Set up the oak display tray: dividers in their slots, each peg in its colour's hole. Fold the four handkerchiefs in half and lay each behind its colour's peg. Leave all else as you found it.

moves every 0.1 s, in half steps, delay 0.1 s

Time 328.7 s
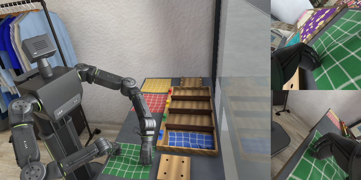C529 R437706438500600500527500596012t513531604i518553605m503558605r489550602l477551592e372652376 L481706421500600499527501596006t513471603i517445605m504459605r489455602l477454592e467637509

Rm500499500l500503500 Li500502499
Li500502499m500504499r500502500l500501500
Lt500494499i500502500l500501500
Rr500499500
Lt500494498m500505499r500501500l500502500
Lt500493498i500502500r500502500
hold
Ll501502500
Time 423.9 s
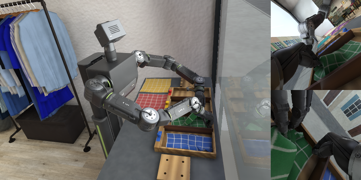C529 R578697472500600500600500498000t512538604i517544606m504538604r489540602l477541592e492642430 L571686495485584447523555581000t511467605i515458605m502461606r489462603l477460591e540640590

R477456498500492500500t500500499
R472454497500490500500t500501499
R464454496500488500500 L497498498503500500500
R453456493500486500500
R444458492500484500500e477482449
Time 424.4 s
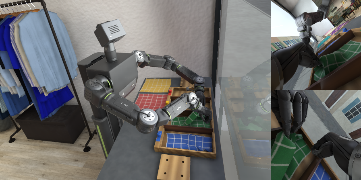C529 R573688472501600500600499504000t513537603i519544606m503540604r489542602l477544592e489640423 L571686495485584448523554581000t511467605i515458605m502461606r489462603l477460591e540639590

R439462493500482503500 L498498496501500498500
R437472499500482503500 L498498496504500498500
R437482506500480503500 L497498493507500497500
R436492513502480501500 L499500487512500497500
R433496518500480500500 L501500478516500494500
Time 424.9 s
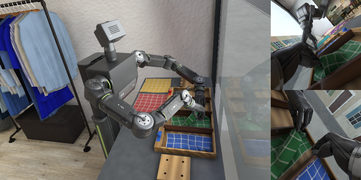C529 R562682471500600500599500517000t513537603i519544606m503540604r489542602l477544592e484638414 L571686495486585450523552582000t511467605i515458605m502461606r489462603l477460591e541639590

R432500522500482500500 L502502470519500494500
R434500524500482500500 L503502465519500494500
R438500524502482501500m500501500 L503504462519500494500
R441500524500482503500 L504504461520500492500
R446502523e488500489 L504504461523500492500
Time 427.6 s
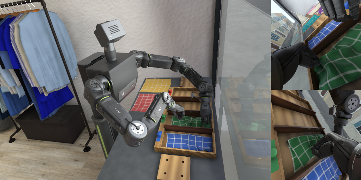C529 R537687483499600500594501533000t513537603i519543606m503540604r489542602l477544592e476644410 L574696476499600496527504596000t511466605i515457606m502460606r489462603l477460591e553634564

L499518504504500498500
L501516506504500498500
L500516510506500499500
L500516510504500498500
L500514510
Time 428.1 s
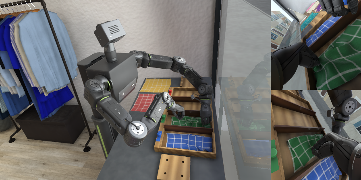C529 R537687483499600500594501533000t513537603i519543606m503540604r489542602l477544592e476644410 L574700477500600499527501596000t511466605i515457606m502460606r489462603l477460591e554634564

L500514510
L500510507
L500508507
hold
L498502503
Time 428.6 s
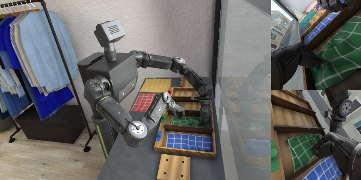C529 R537687483499600500594501533000t513537603i519543606m503540604r489542602l477544592e476644410 L575702479500600499527501596000t511466605i514457606m502460606r489462603l477460591e553635564

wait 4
L499500502
hold
hold
hold
R498508499 L497502500
R498518499
R498528499
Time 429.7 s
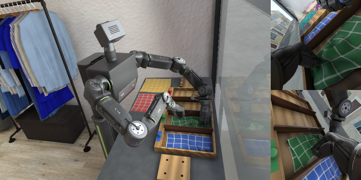C529 R537688483499600500594501533000t513537603i519543606m503540604r489542602l477544592e476645410 L575703479500600499527501596000t511466605i514457606m502460606r489462603l477460591e553635564

R497534500 L497502500
R497540500 L497504500
R498542499
R498542499
R498540499 L498504499
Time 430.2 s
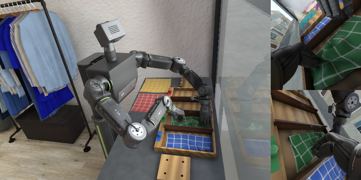C529 R537695483499600500594501533000t513537603i519543606m503540604r489542602l477544592e474648411 L575703479500600499527501596000t511466605i514457606m502460606r489462603l477460591e553635564

R498538499e494512505 L498506499502500501500
R497532500e495508504
R500524500
R500516500
R500510500
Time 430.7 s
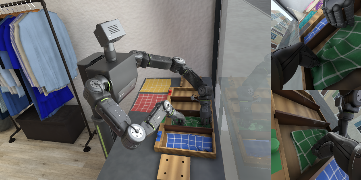C529 R537702483500600500594501533000t513537603i519543606m503540604r489542602l477544592e473650413 L575703479500600500527500596000t511466605i514457606m502460606r489462603l477460591e553635564

R498508499
hold
R497504500
R496502499
R492500501
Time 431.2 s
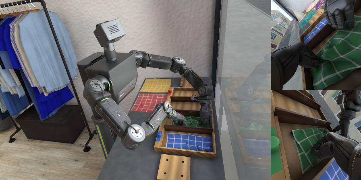C529 R537703483499600500594501533000t513537603i519543606m503540604r489542602l477544592e473651413 L575703479500600500527500596000t511466605i514457606m502460606r489462603l477460591e553635564

R489500502
R488500503
R486500502
R485498504i500498500
R482498504t500506498i499492497m501497500r500496500l500496500
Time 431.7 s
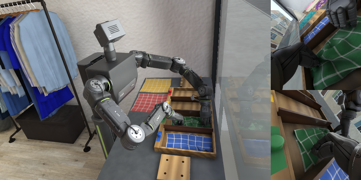C529 R535703483500600500595501533000t513537603i519544606m503540604r489542602l477544592e472652412 L575703479500600500527500596000t511466605i514457606m502460606r489462603l477460591e553635564

R482498504t501512495i498489495m501496499
R482500504r500497500
R482500504t502513495m500497499
R482500504i499491496
R482500504t501504499i500497499m500502500r500504500l500504500
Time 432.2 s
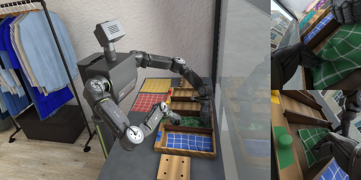C529 R532703484500600500594500533000t512538603i518542605m504538604r489538602l477540592e471653412 L575703479500600500527500596000t511466605i514457606m502460606r489462603l477460591e553635564

R483500503t500501500i499499500
R483498503t500499500m500502500l500503500
R486498502t500506498i499492497m500497500r500497500l500497500
R489500502t501512495i499489495m500495499
R492500501t502513495
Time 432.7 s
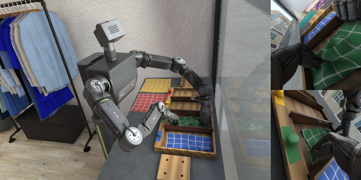C529 R529703485500600500594500533000t512537603i519541605m503539605r489540602l477542592e469654412 L575703479500600500527500596000t511466605i514457606m502460606r489462603l477460591e553635564

hold
hold
Rt500499500i497501500m500502499r500504500l500504500
Rt500498501i497502501m500503500
Ri498500500m500502500
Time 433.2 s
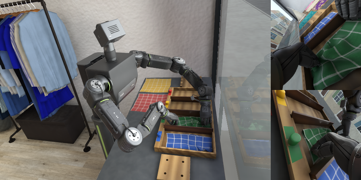C529 R528703485500600500594501533000t512538603i520542605m503540605r489540602l477542592e469654411 L575703479500600500527500596000t511466605i514457606m502460606r489462603l477460591e553635564

Rt500501500i499497499
hold
R500500500
hold
Rt500501499i500497499
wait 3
R506494499i499498499
R512490497
R519488494
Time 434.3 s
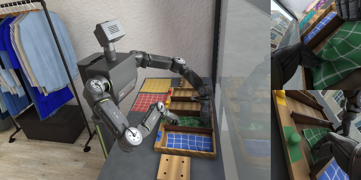C529 R529703485499600500594501533000t512538603i519543606m503541605r489542602l477544592e470653412 L575703479500600500527500596000t511466605i514457606m502460606r489462603l477460591e553635564

R525490493
R527494493t500500499
R530498492
R527500493
R525500493e513490502
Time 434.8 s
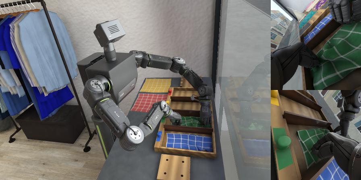C529 R534702484499600500594501533000t512538602i519543606m503541605r489542602l477544592e472652412 L575703479500600500527500596000t511466605i514457606m502460606r489462603l477460591e553635564

R519504494i500498500e512492501
R512506497
R506508499
R501508498t500501500
R498508499m500499500
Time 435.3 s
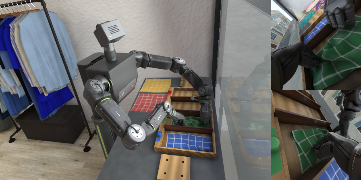C529 R538703483499600500594501533000t512537602i519543606m503541605r489542602l477544592e473651413 L575703479500600500527500596000t511466605i514457606m502460606r489462603l477460591e553635564

R498506499
Rt500501500
Rt500503500i499494498m501497500r500496500l500496500
Rt501509497i498491496m501496498
Rt502512496i498489496m501495498
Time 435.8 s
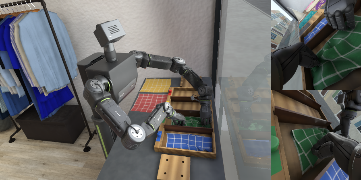C529 R538704483500600500594500533000t512537603i519542606m503539605r489540602l476542592e473651413 L575703479500600500527500596000t511466605i514457606m502460606r489462603l477460591e553635564

Rt502512495
Rm500496498
Rt502512496
Ri496491496
hold
hold
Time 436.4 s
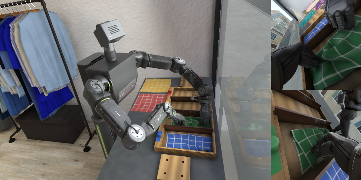C529 R538704483500600500594501533000t511539603i517541605m503539605r489538602l477540592e473651413 L575703479500600500527500596000t511466605i514457606m502460606r489462603l477460591e553635564

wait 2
R497500500
R494500501
R492500501
R486502502
R486502502
R483502503m501495498
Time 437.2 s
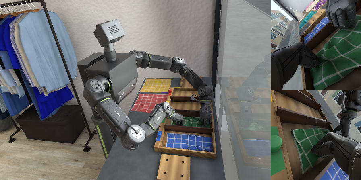C529 R536704483500600500594500533000t511540603i517541605m503539605r489538602l477540592e473652413 L575703479500600500527500596000t511466605i514457606m502460606r489462603l477460591e553635564

R483500503
R482502504
R482502504
R481502506
R481502506
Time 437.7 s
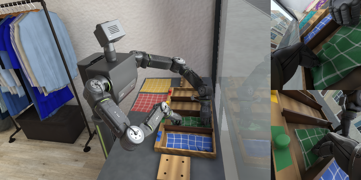C529 R533704484500600500594500533000t511539603i517541605m503539605r489538602l477540592e471653412 L575703479500600500527500596000t511466605i514457606m502460606r489462603l477460591e553635564

R482502504
R482502504
R483502503
R485502504
R486502502
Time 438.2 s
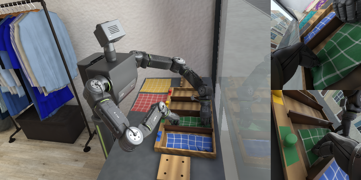C529 R530703485500600500594500533000t511539603i517541605m503540606r489538602l477540592e470654412 L575703479500600500527500596000t511466605i514457606m502460606r489462603l477460591e553635564

R489502502 L499504502
hold
hold
hold
hold
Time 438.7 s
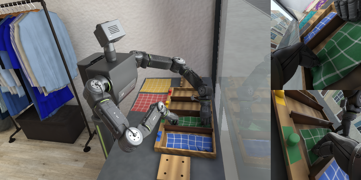C529 R529703485500600500594500533000t511540603i517541605m503540606r489538602l477540592e469654412 L575703479500600500527500596000t511466605i514457606m502460606r489462603l477460591e553635564

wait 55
L497504500501500498500t503483493r500499500
L497506500504500498500t502487496i502509497m501502498r500498500l500498501
Lt502499498i503500499m500494499r500491501l499492501
L497504500506500499500t501499500i502499500m501496500r500493500l500495500
L497502500506500499500t500504499i501492499m501490500r500491499l500491500
L497500500506500499500t500500499i501495499m501494501r500498499l501497500
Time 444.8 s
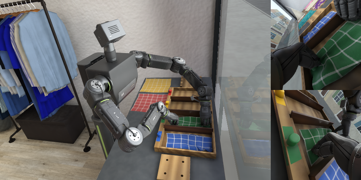C529 R529703485500600500594500533000t511540603i517541605m503540606r489538602l477540592e469654412 L575703479501600502527498596000t513468605i517456606m503457604r489455603l476454592e553635563

L497502500506500499500t500506499i501488498m501488501r500494500l500494500
L498500499504500498500t500504500i501493499m500496501r500498500l500498500
L498500499504500498500t500511500i500489498m500492500r500493500l500494500
L498498499504500498500t500509500i500492499l500494500
L497498500506500499500t500509500i499492500m500488500r500491500l500491500
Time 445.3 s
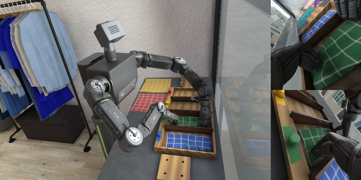C529 R529704485500600500594500533000t511540603i517541605m503539605r489538602l477540592e469654412 L575704479501600505527495596018t513476604i518443603m504447604r489447602l477446592e554634563

L497498500506500499500t500504500i500498502m499489501
L497498500506500499500t500504500i500498502m499488500r500493500l500493500
L497498500507500497500t500504501i500498502m499490501r500494500l500494500
Lt500505501i500496501m500491501r500495500l500495500
L497500500507500497500t500504500i500495500r500496500l501496500
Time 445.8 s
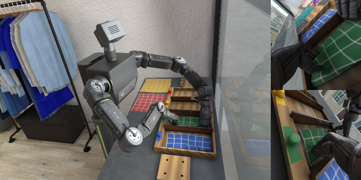C529 R529704485500600500594500533000t511539603i517541605m503539605r489538602l477540592e469654412 L575703480502600509527491596037t512484604i518438605m503432605r489437602l476435592e554633562

L498500499t500504500i500493500m500494500r500497500l501497500
L498500499506500499500
L498500499506500499500t500504500i500493500m500494500r500496500l500496500
Li500494500
L497500500504500498500i499494500m501498501
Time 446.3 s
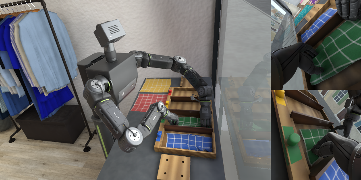C529 R529704485500600500594501533000t511539603i517541605m503539605r489538602l477540592e469654412 L575703480503599512527488596049t512490605i518430605m503426605r489431602l477429592e555633561

Lm501500501
Li500497500m501501501
Lt501496500i500502500m500500501r500502500l500503500
Lt501490499i500506500m500502500
Lt501485498i500509500m500504500
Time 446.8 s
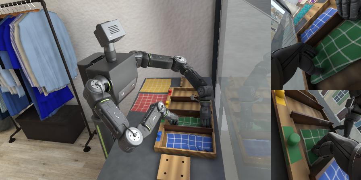C529 R529704485500600500594501533000t511539603i517541605m503539605r489538602l477540592e469654412 L575702480504599513526487596049t513489605i517428605m503426605r489431602l477430592e555633560

Lt501488498i500508499m500505499r500503500l500502500
Lt500509501i500498500m500503500r500498500l500497500
hold
Lt499512501m500501501
R498498499 L498498499i501496500
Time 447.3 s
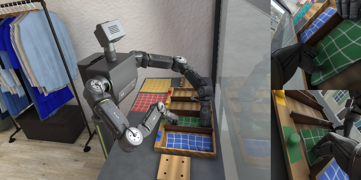C529 R529704485500600500594501533000t511539603i517541605m503539605r489538602l477540592e469654412 L575703480504599513526487596044t513488605i517433605m503430605r489430602l477428592e555633561

R498494499 L498494499i501496500
R500488500 L497488500i501496500
R500482500 L499482502
R502474501 L498478503497500500500i499500500m500499500
R503468500 L496474505494500501500i499502500
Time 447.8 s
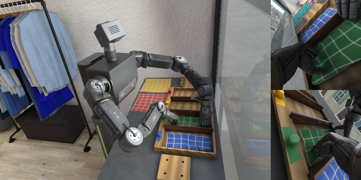C529 R529702485499600500594501533000t511539603i517541605m503539606r489538602l477540592e470653411 L575701480504599513527486595048t513491604i518429605m503431605r489430602l477428592e555632561

R503462500 L495470506
R500458500t502499500i500499499m500501499r500504500l500504500e513476492 L495468506493500503500i500501500
R500456500t501496500i501501500m500502499 L493468507
R500456500t501498500i501499500m500502500 L491468509493500503500
R502458501t501500499i500497499 L490470510
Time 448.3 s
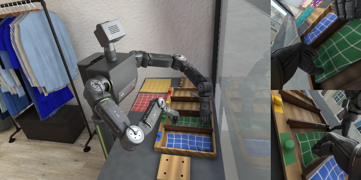C529 R530694485500600500594501533000t512538603i518544606m503541605r489541602l477543592e472649410 L574695481503600509527490596048t513491604i517430605m503430605r489430602l477428592e555630565

R500458503 L487472511494500501500
R500464503 L487474511494500501500
R499468504 L489478509
R499476502 L491484506496500502500
R499486502
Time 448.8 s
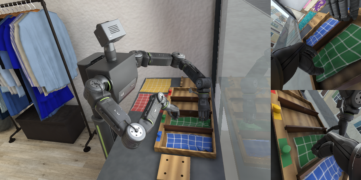C529 R530687485500600500594500533000t512538602i519543606m503541605r489542602l477544592e474646410 L572690483502600506527494596048t513491604i517430605m503430605r489430602l477428592e554628570

Ri500498500
Rt500500499 L497498500
Rt499500500
Rt499500500
Rt500500501 Lt500499500r500502500l500502500
Rt500501500 L498502499503500500500t500494500i500503500m500502500
Rt500500499 L498504499504500498500t500497500m500503500r500503500
